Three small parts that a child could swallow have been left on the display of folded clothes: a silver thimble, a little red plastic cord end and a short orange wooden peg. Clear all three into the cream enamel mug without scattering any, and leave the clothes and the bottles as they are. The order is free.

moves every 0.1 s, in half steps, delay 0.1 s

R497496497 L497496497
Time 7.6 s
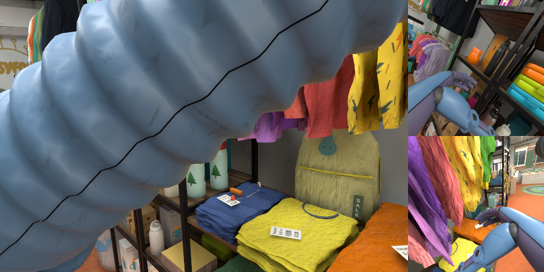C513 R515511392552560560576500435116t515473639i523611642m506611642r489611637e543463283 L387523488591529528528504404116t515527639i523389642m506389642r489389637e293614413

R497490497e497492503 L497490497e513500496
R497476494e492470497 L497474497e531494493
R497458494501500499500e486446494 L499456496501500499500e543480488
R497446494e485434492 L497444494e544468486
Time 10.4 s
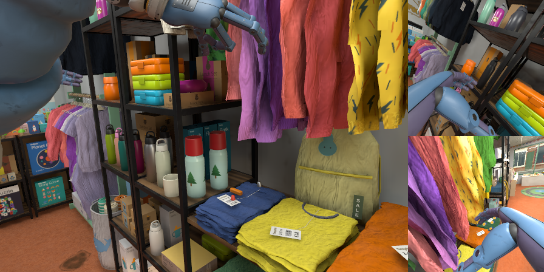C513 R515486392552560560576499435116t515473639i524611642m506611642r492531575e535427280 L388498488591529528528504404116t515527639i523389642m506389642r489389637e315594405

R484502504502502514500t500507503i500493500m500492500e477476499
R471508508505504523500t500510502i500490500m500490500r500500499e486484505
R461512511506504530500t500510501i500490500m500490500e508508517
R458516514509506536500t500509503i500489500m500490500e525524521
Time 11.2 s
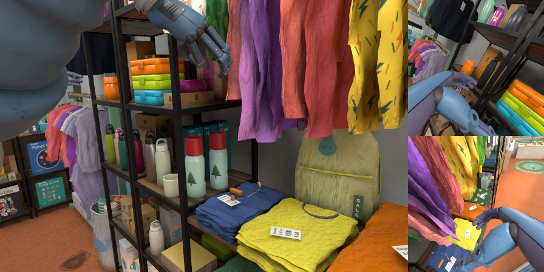C513 R501493397530571564565534432077t515495643i524587642m506588642r491531571e537428283 L388498488591530528528504404116t515527639i523389642m506389642r489389637e315594405

R450516517507508537500i500489500m500489500
R450518517509506538500t500505498i500489500m500489500
R451518515507506540500t500505501i500489500m500489500
R453518514507506540500t500506501m500490500
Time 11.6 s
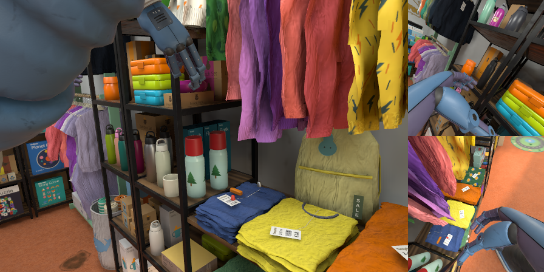C513 R489498401513573567548554431057t515501643i524573642m506574642r491531571e541433288 L387498488591529528528504404116t515527639i523389642m506389642r489389637e315594405

R451518515506506538500t500509501i500495500m500495500
R450516514507506537500t500511501i500496500m500497500
R450518514506506538500t499511501 L496496498
R453518514507506540500t500504501i499496499m500496499r500500499
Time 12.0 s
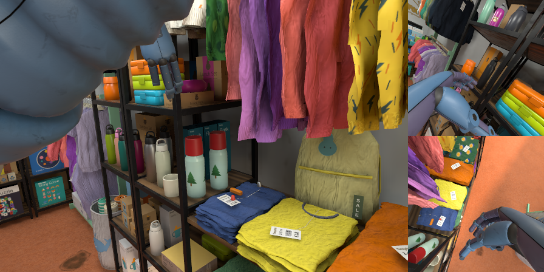C513 R479502405497572570527568432040t515512644i524566642m506566642r491531571e546440291 L388498488591529528528504404116t515527639i523389642m506389642r489389637e315594405

R456518514507508540500t500499500i500499500m500499500r500501500
R459518511506508538500t500501500
R459520511506506538500t500505500i500498499m500498499
R461520511506506538500t501518501i499492498m500493497r500500497
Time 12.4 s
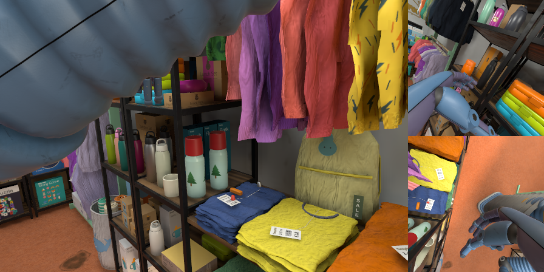C513 R469507409481565573503575434035t515514645i524564642m506564642r491532571e552451294 L388498488591529528528504404116t515527639i523389642m506389642r489389637e315594405

R464520512506506538500t500500499i500501500m500501500r500499500
R466520510506506538500t500497499
R467520509506506538500
R470520509506506538500
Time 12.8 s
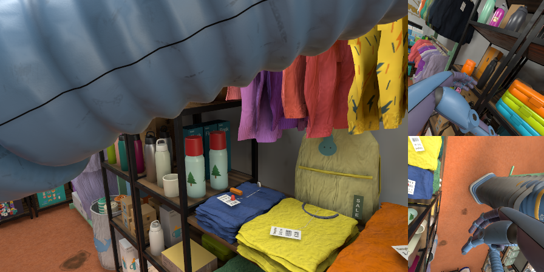C513 R461511412468555577478575437030t515519644i524564642m506564642r491531570e558465296 L388498488591529528528504404116t515527639i523389642m506389642r489389637e315594405

R473520509506506538500
R478520509506506538500
R481520509506508538500
R484520509506508538500
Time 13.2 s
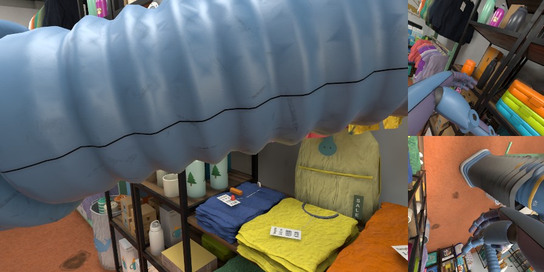C513 R456516415458541581455568442031t515519644i524565642m506565642r491531571e564485296 L388498488591529528528504404116t515527639i523389642m506389642r489389637e315594405

R485520511506508538500
R490520512506508538500e501658501
R495522513506508538500e492660494
R501524513504508537500e482660489
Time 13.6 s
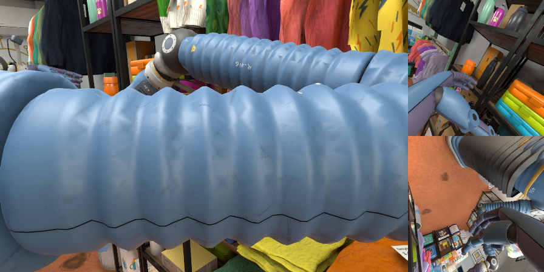C513 R453520418454526585434554448031t515519644i524565642m506565642r491531571e567514296 L388498488591529528528504404116t515527639i523389642m506389642r489389637e315594405

R502524514504510537500e474652486
R504526516506512536500e468644478
R507528516504512537500e461634473
R509528516504514537500
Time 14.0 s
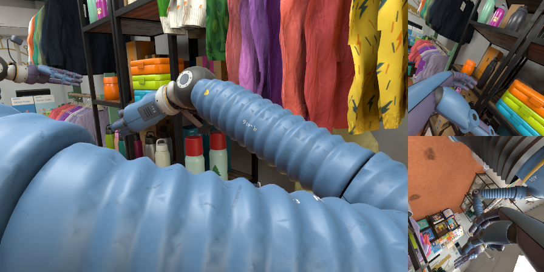C513 R454525422456510589418535455031t515519644i524565642m506565642r491531571e562546293 L388498488591529528528504404116t515527639i523389642m506389642r489389637e315594405

R511530515504516537500
R512528513505516534500
R512526513505518534500e450588470
R512526513502518534500e454576469
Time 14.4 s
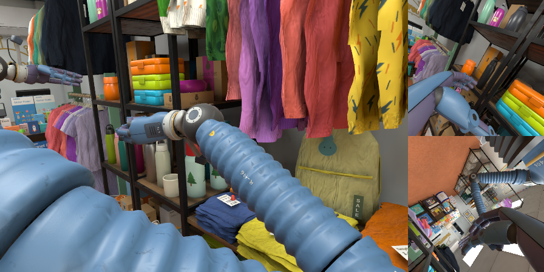C513 R458531425465497594407513465031t515519644i524565642m506565642r491531571e552570287 L387498488591529528528504404116t515527639i523389642m506389642r489389637e315594405

R512526513502518534500e449578469
R514522512502520534500e441582473
R515522510502520534500
R514522509500520533500
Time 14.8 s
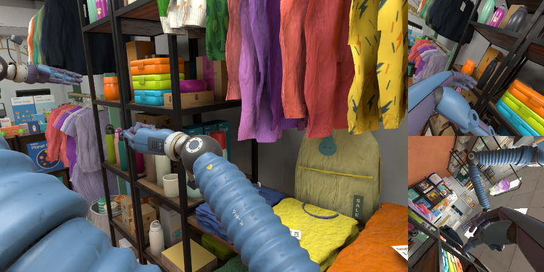C513 R462536429480489597403488479031t515519644i524565642m506565642r491531571e542585280 L387498488591529528528504404116t515527639i523389642m506389642r489389637e315594405

R515520510500522533500
R515520510500522533500
R514522509500522533500
R515522508500522533500
